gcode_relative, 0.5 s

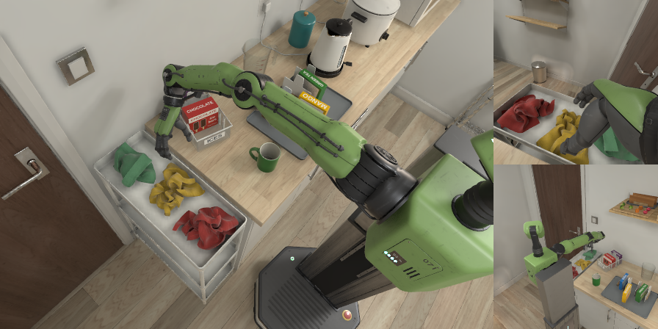R 215 -662 173, -5 39 -92, 99 13 0, 77, tips 15 0 125, 24 93 125, 6 92 126, -10 40 66. Base. Camera 514 -146 1049, -41 -32 -85, -72 68 10

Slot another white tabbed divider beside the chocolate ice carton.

G91 G1 X0.0 Y0.0 Z0.0 A0.0 B0.0 C0.0 S77.3
M100 (base) -159.8 0.0 0.0
